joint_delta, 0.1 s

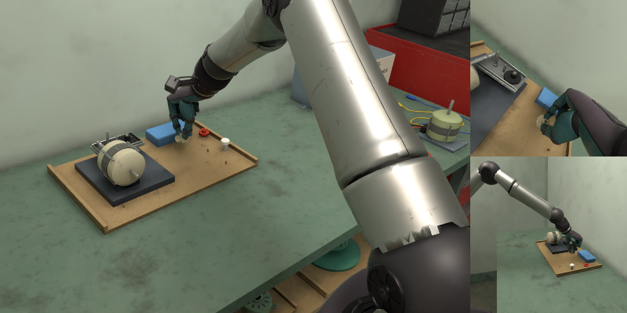R joints 35 57 -3 65 34 26 -47, 650 -366 69, 0 0 -100, 96 -26 0, 1, tips 15 34 124, 16 56 125, 6 44 67, -10 40 60, -21 40 54. Torso joints 680. Camera 72 363 585, 43 -73 -53, -84 -54 6

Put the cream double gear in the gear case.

R418474452500481514589499t500506499i501493498m500500498r500501499l500500499
